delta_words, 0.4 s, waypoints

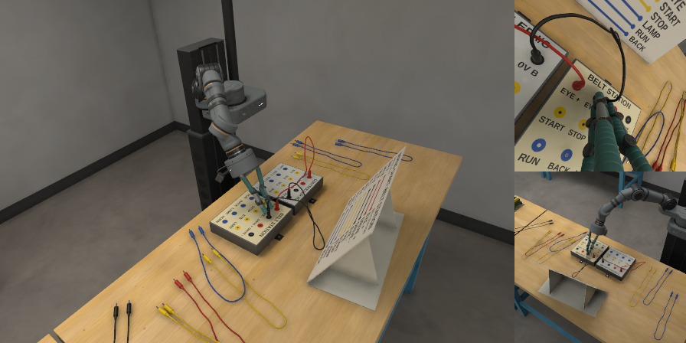R -13 753 897, 42 82 -38, 58 -57 -58, 14. Base. Camera 832, -3 56 83, 100 5 0

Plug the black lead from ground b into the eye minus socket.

R right 1 down 6 near 1 tipaway 7 tipleft 7 close 14
